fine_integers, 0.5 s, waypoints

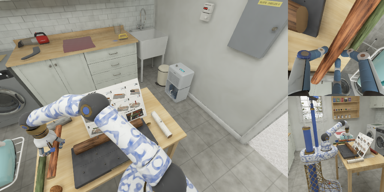R 501 419 99, 2 12 -99, 14 98 12, 32, tips 0 -31 146, 15 14 143, -14 14 143. Base. Head -28 44. Camera 13 113 777, 64 -34 -69, -47 -88 0
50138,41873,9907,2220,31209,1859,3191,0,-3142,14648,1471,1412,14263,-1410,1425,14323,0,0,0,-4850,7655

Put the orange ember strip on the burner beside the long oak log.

43082,33498,15290,9759,29737,1250,1725,0,-1435,14045,902,518,13854,-875,511,13861,4,-11,-1,-4850,7655
